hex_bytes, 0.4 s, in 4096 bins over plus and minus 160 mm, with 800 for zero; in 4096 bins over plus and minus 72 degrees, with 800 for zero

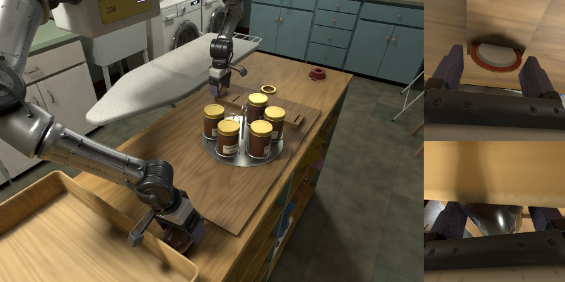R -73 613 426, 25 97 3, -83 20 52, 88. L 36 602 1116, 0 100 0, -55 0 -83, 79. Base. Camera 658, 0 62 78, 100 0 0

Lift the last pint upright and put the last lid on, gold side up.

8017FA83E8008008001168017FE83C800800800295800800800
